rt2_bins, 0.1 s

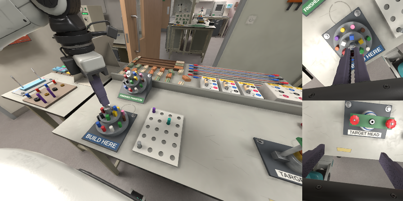R 336 -325 202, 0 0 -100, 0 -100 0, 128. L 326 277 140, 1 0 -100, -41 -91 0, 7. Base. Head 21 43. Camera 146 29 382, 68 27 -68, 36 -93 0

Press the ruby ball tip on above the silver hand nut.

0 128 128 128 128 128 128 0 128 128 126 128 128 128 245 128 128 128 128 128
